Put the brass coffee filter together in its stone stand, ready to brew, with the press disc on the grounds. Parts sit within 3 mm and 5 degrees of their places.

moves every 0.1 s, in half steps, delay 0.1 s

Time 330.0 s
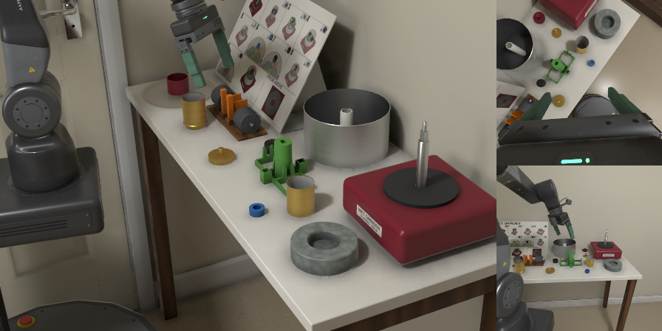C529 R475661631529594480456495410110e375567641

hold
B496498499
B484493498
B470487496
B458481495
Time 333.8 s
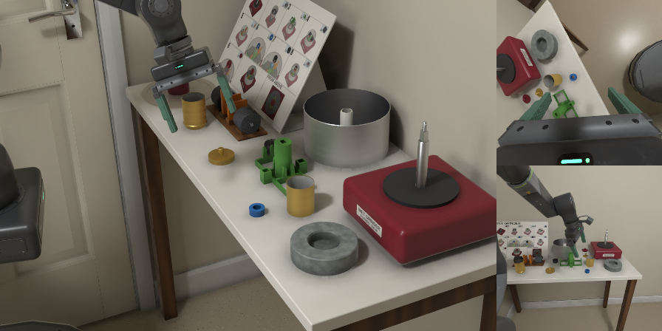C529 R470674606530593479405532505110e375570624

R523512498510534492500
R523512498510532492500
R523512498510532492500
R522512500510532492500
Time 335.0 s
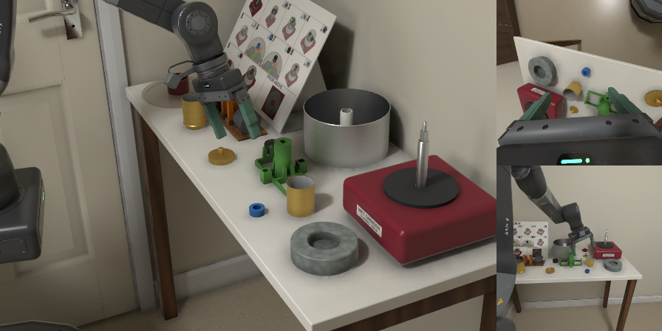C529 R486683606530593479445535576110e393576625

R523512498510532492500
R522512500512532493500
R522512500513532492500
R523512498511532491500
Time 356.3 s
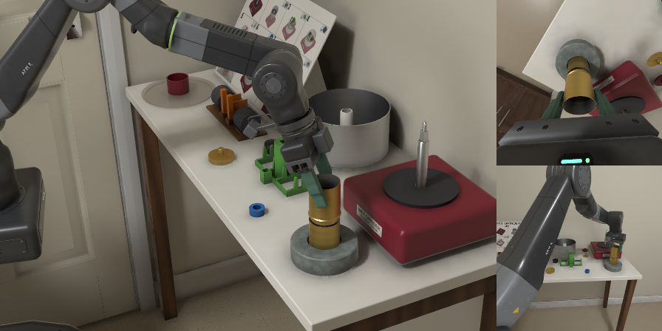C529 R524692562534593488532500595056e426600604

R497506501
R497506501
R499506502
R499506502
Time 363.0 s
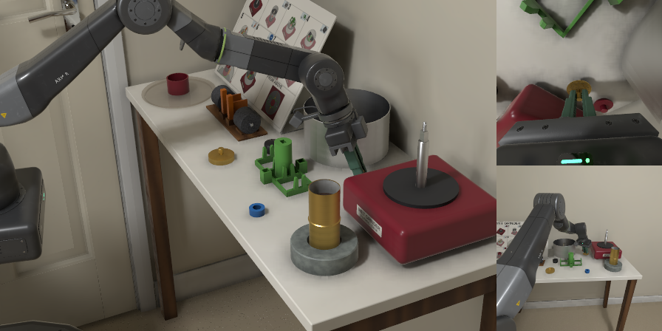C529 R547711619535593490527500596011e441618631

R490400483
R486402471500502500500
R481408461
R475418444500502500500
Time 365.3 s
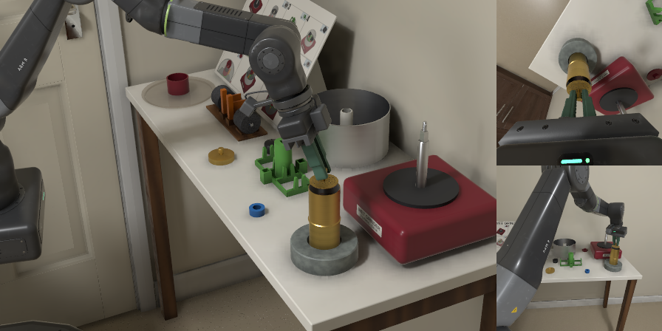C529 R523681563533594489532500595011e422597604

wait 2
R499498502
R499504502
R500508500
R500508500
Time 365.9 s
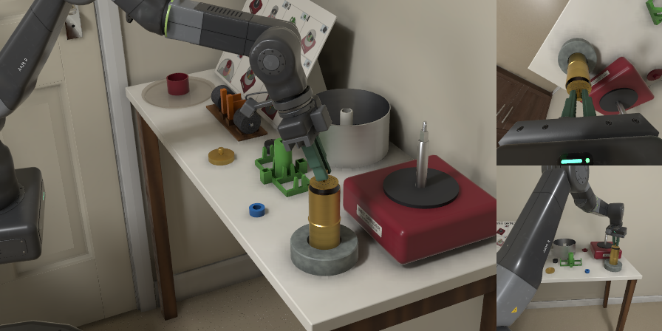C529 R523682563533594489532500595011e423597604

R499508502
R496510502
R497510501
R497508501
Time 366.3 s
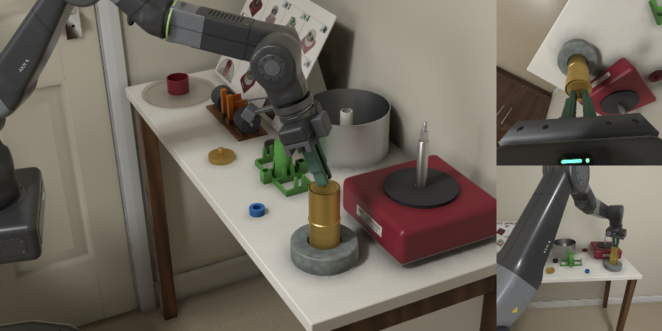C529 R523685563533594489532500595011e423598604

R499508502
R499508502
R498510503
R496508502
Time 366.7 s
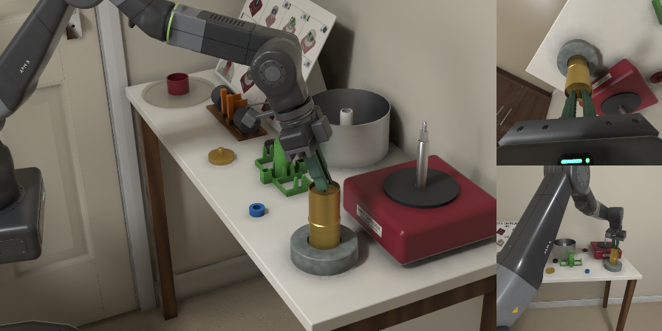C529 R524687563534594489532500595011e424599604

R497508501
R497508501
R499510502
R499508502
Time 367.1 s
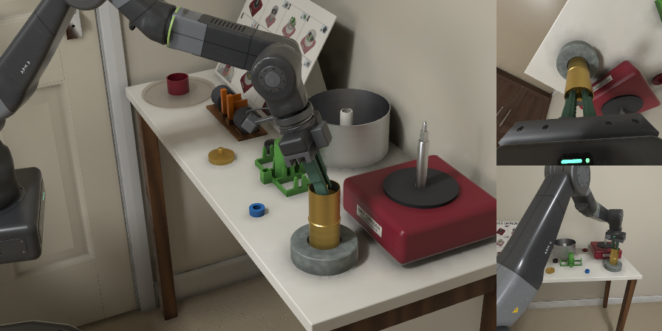C529 R523690563533594489532500595011e425600604

R499506502
R497502501
hold
hold
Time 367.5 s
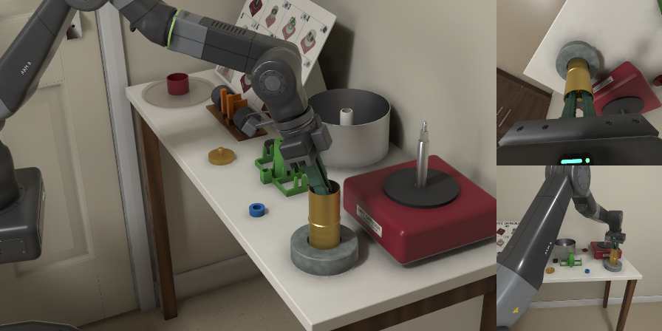C529 R524691563534593489532500595011e425600604

R496500502500500500510
R496500502500500500508
hold
R499500502
hold
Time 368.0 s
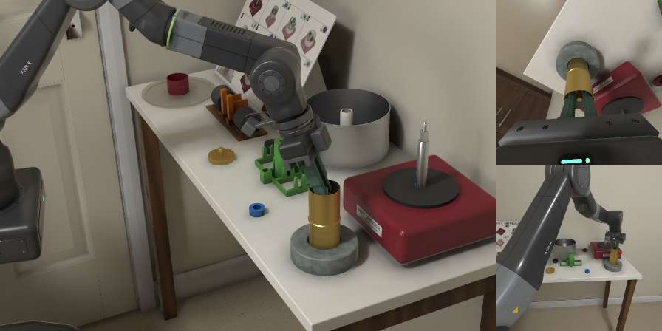C529 R523691563534593489532500595021e425600604

hold
R497492501
R497478501
R497462505
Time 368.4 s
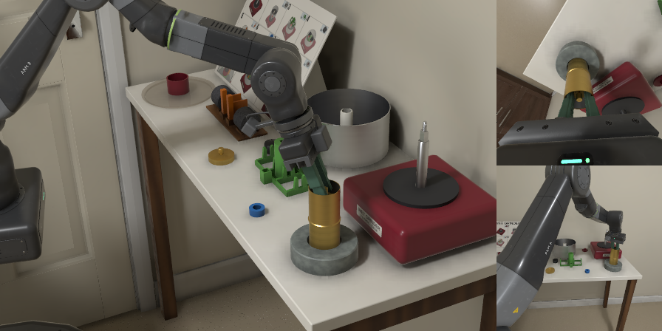C529 R523691563534593489532500595019e425600604

R491452513500498500500
R483454529500494500500
R466470554500492500500
R452488579500488500500
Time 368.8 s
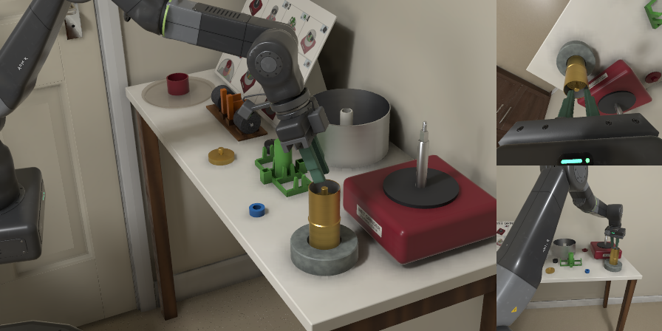C529 R521681567534593490529500596019e419593607

R446504591500486500500
R445514593500484500500
R443520592500482500500
R443524592500480500500
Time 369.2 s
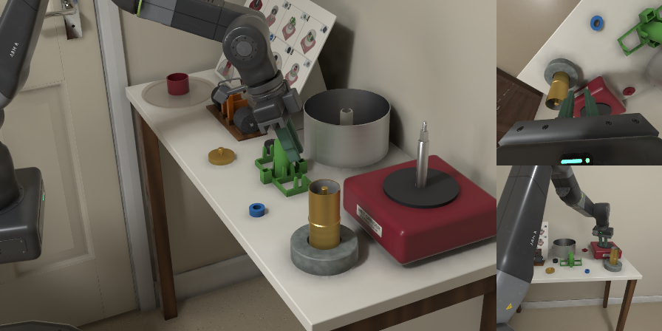C529 R509683587535593493518500598019e409585616

R445526593500478500500
R446524591502478501500
R444524590502480501500
R443526592500480500500
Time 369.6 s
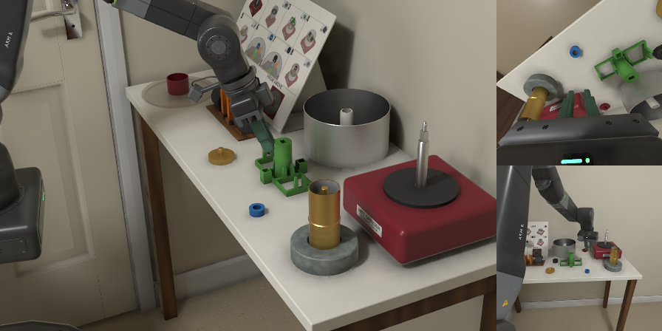C529 R499688605536593498504500600019e403581621

R443526592500478500500
R446524591500478500500
R446524591502480501500
R444524590502482501500
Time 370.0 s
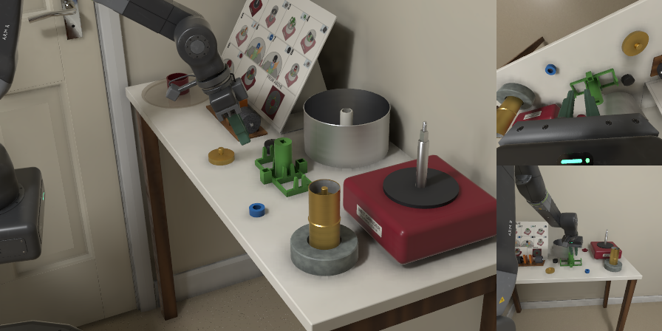C529 R487694625536593504488501599019e396578628

R444526590501482498500
R445528588500484500500
R450528582502488501500
R458526573502490501500
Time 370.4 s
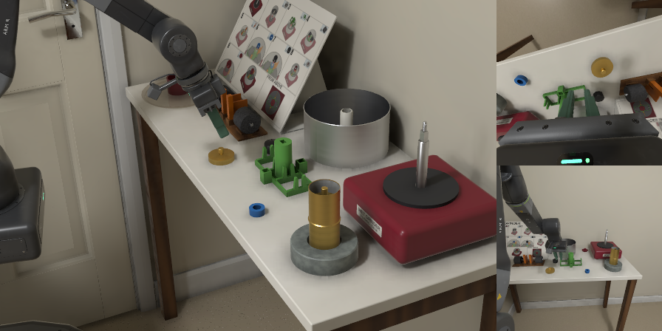C529 R473701648535593509474501597019e392577637

R470522552
R483518529500498500500
R494510513
hold
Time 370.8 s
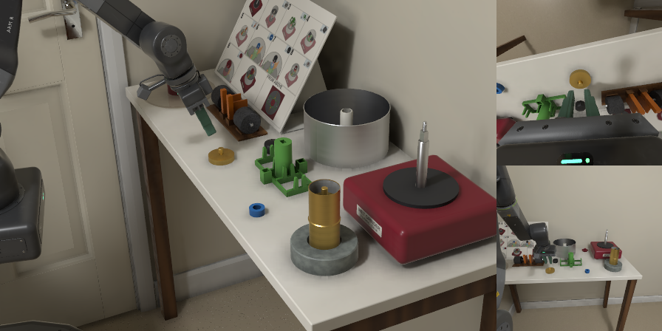C529 R468706658534593510470501595019e392578642

hold
hold
hold
hold
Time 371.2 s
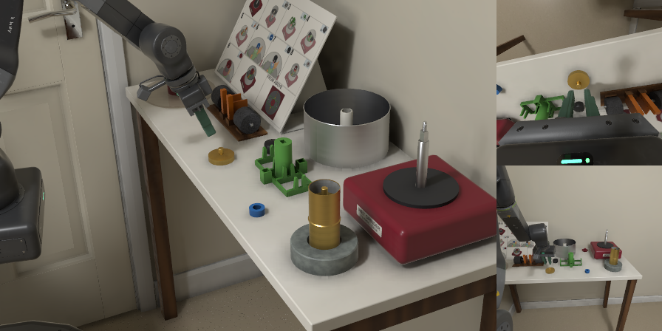C529 R468706658534593510470500595019e392578642

R499500497
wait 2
R498500499500500500515
R501508498
R504516501
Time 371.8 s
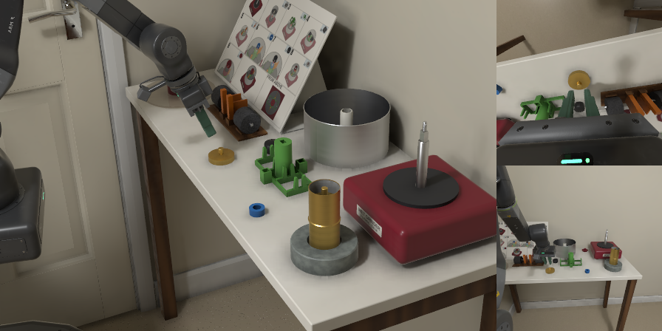C529 R468706658534593510470500596019e392578642

R511528502
R513538502
R515542503
R514538505
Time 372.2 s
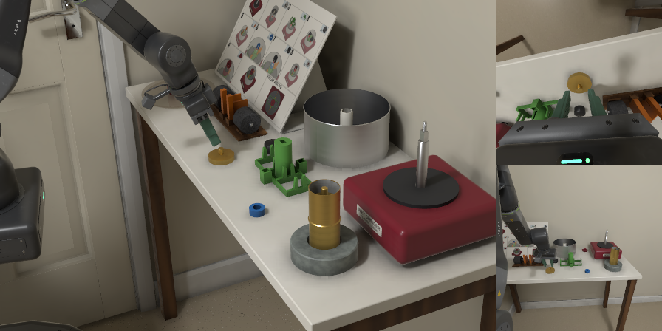C529 R471713658534593510470500596034e401583645

R509528504
R504518501503500499500
R501508498
R498502499
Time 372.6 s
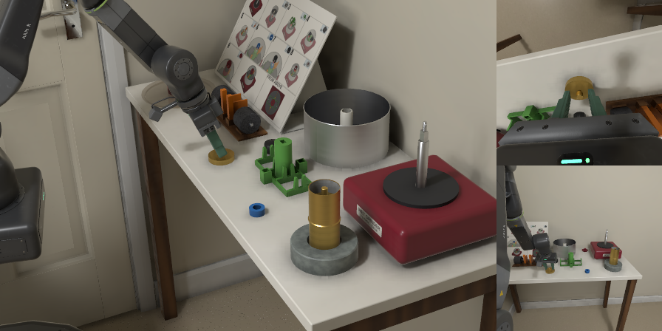C529 R473719659534593511470499596034e405586647

hold
hold
R498498499500500500466
hold
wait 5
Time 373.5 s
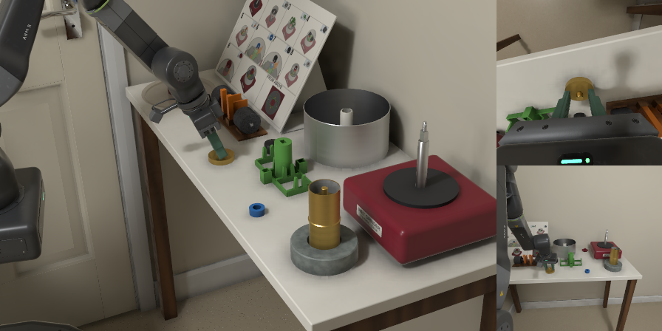C529 R473719659534593511470499596032e405586647

hold
hold
hold
R498496499
R498484499
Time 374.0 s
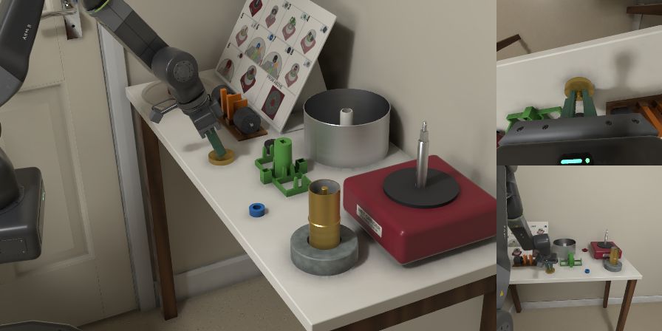C529 R473719659534593511470499596013e405586647

R499468494
R504450476500504500500
R507436457500508500500
R511434437500510500500
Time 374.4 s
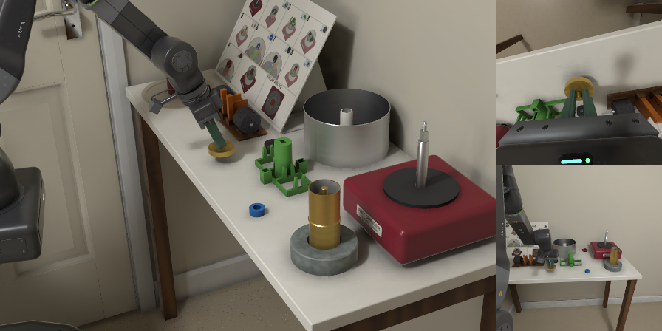C529 R474711655534593511472499596013e401583644

R513438424498512499500
R515444416498514499500
R515446414500516500500
R516450412500518500500
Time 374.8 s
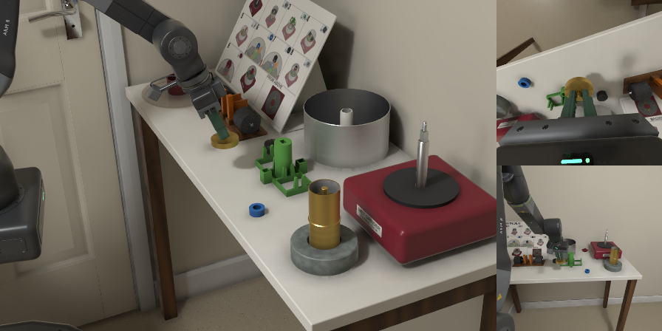C529 R477697636535593507483499599013e392576632

R519454411498518499500
R522456411498518499500
R526458411500518500500
R530462412500518500500
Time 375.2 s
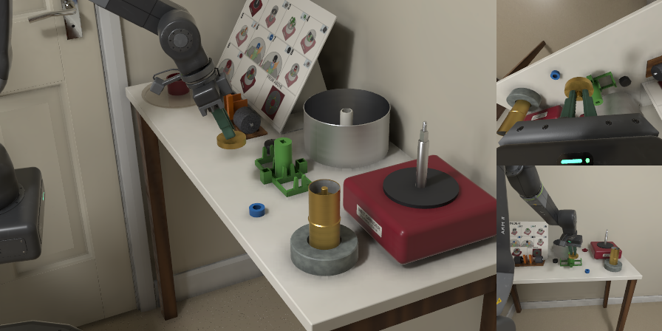C529 R483687616536593502497499600013e389575625

R536464414500520500500
R543468415498520499500
R547472416498518499500
R552476419500518500500
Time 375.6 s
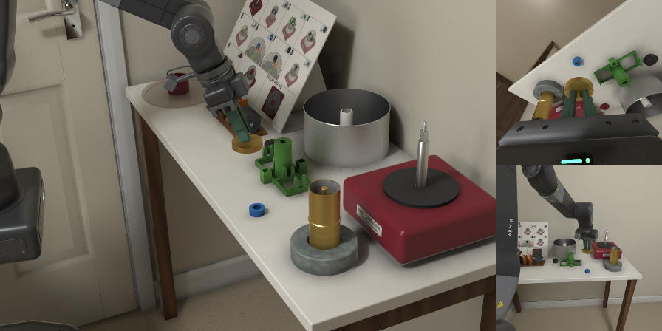C529 R492680597536593497511499599013e394577619

R557478423500518500500
R560482425498516499500
R564486427498516499500
R567490429500514500500
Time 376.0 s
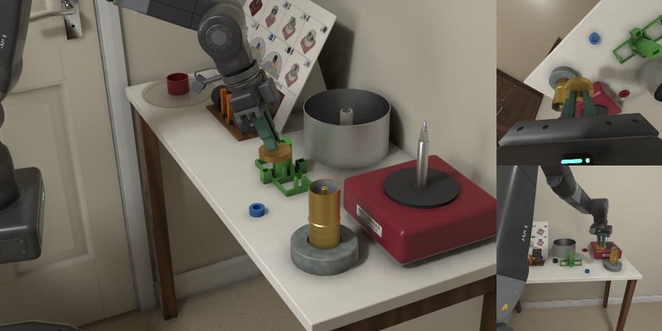C529 R506676580535593492524499597013e406583613

R567492429500512500500
R561498435499510497500
R553504446499506497500
R536510464
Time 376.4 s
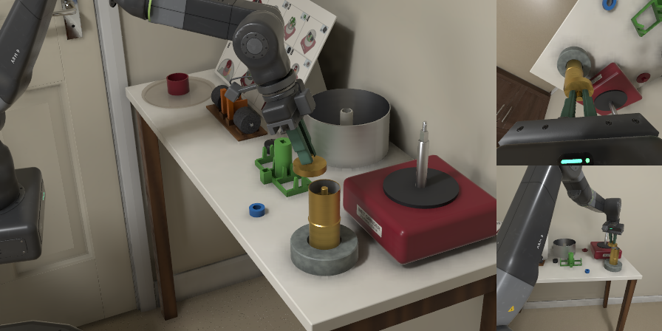C529 R520677565534593490531499595013e418593606

R520512482
R504508493
hold
hold
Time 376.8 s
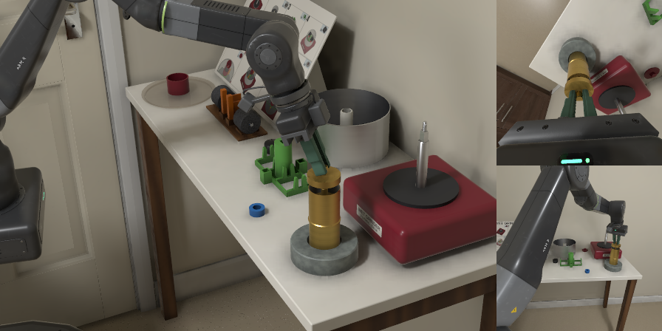C529 R523679563534593490531499595013e421596604

hold
R499498502
hold
R499500502
R499504502
R499508502
R499510502
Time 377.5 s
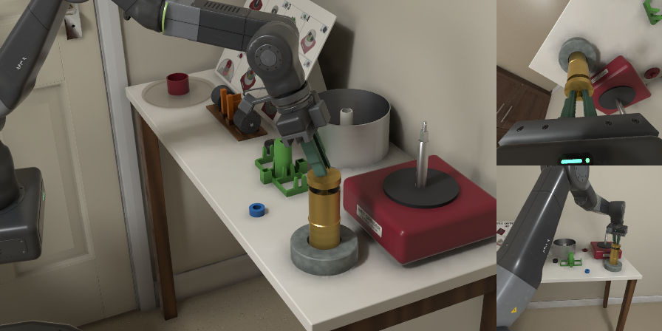C529 R523680563534593490531499595013e422596604

R499508502
R499506502
R497506501
R496506502
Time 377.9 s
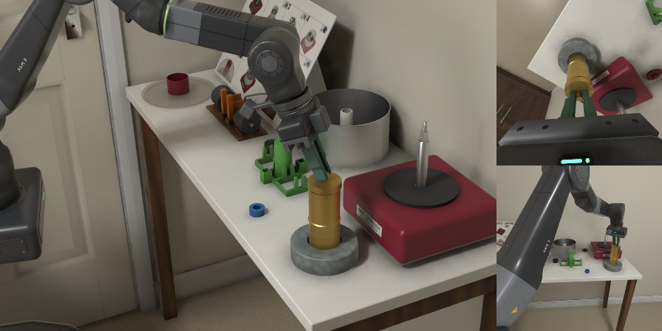C529 R523682563534593490531499595013e423597604

R498506503
R499508502
R497508501
R497506501
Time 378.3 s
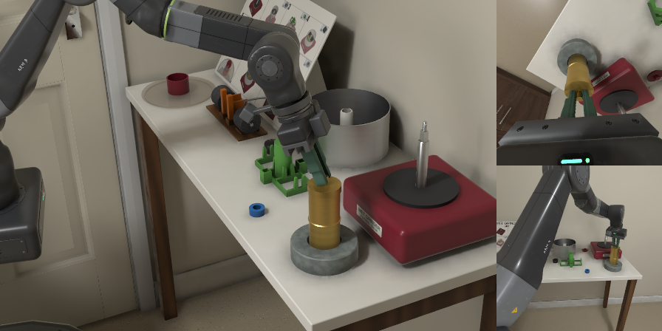C529 R523684563534593490531499595013e423598604

R497504501
hold
hold
R499500502500502500523
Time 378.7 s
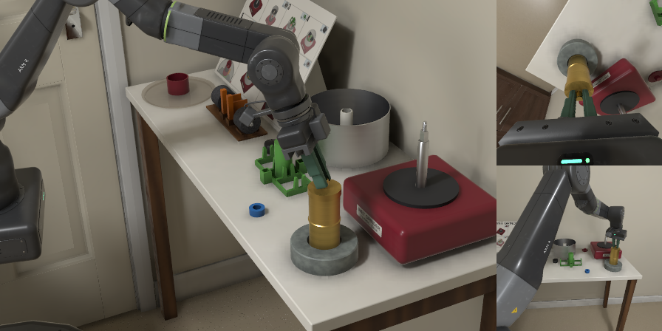C529 R523685563535593490531499595013e423598604

hold
hold
hold
hold
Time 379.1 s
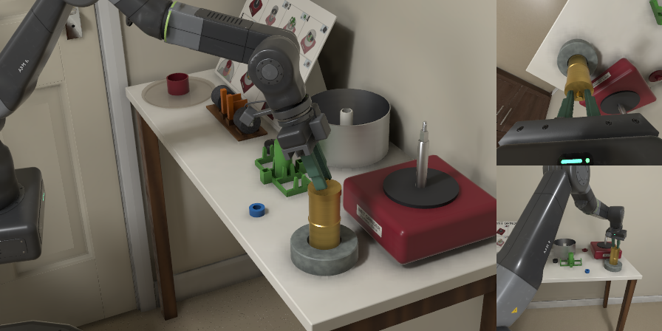C529 R523685563534593489532499595036e423598604

hold
R496490502
R496476502
R492456504
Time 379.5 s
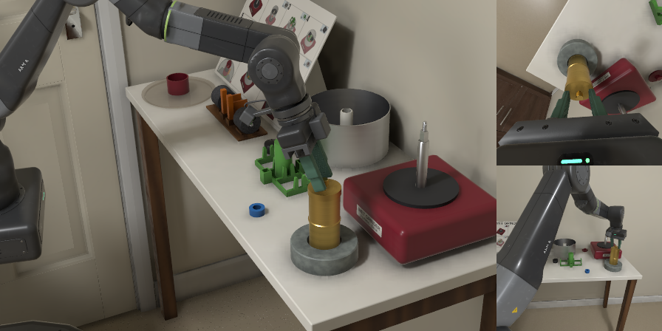C529 R523684563534593489532499595036e423598604

R485434504
R478422507
R473422508
R476436508
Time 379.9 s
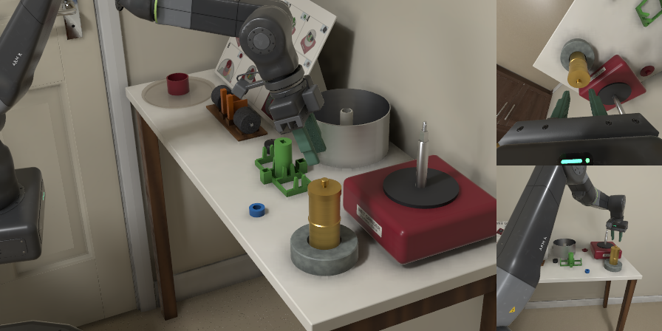C529 R520670564535593489532499595036e418593605

R481456507
R489476505
R495488504
hold
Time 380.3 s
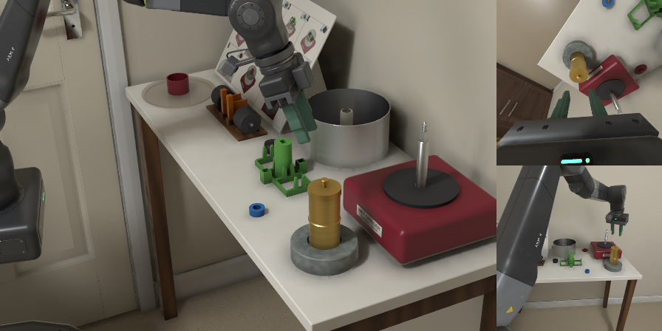C529 R517662565535593489532499595036e413588607

hold
hold
hold
hold
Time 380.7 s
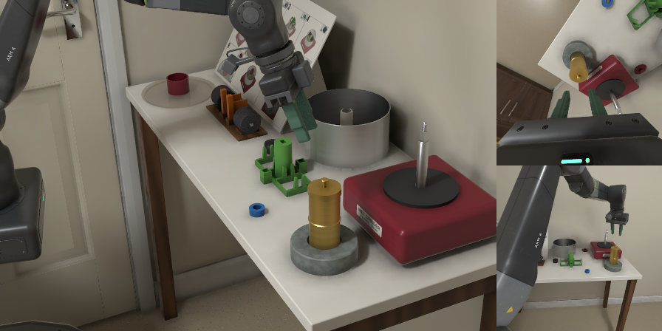C529 R517662565534593489532499595036e413588607

R496498502
hold
R498498503
hold
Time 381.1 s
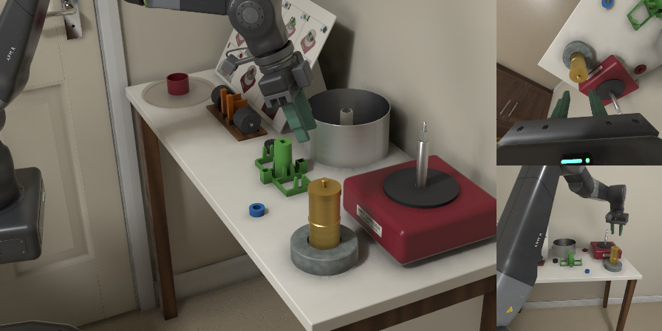C529 R516662565534593489532499595036e412588607

hold
hold
hold
hold
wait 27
done
